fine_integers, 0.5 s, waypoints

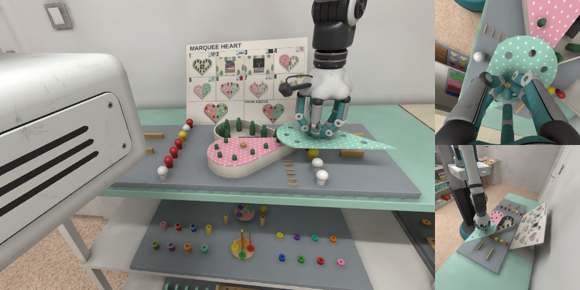R 581 -207 909, 0 -1 -100, 99 -14 0, 11, tips 0 -13 146, 13 -4 146, 7 11 146, -8 11 146, -13 -4 146. Base. Camera 58 -228 1179, 75 42 -52, 45 -89 -8
58116,-20742,90875,23718,20537,-96,1054,0,-1315,14642,1280,-395,14621,745,1101,14628,-782,1085,14564,-1257,-409,14630,0,0,0

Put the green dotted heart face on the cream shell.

62422,-715,89985,23340,21020,51,0,0,-534,14231,280,-195,14021,245,201,14028,-306,411,14142,-257,-209,14030,1,4,0
